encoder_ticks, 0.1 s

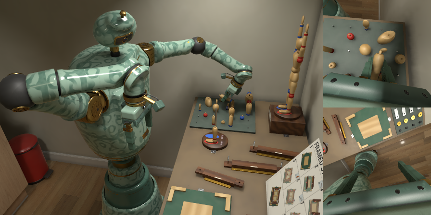R joints 6 127 26 131 164 -99 77, 299 -288 407, 0 0 -100, -1 -100 0, 110. L joints 92 56 -119 62 -112 109 -36, 406 511 89, -49 5 -87, 7 100 1, 23. Torso joints 356. Base. Camera 665 -896 953, -36 76 -54, 92 38 -7
2117,3495,2339,3536,3912,923,2925,110,3093,2685,692,2755,775,3288,1643,23,356,0,0,2048

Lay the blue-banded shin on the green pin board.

2117,3495,2339,3536,3912,923,2925,110,3104,2690,691,2771,771,3294,1650,0,356,0,0,2048
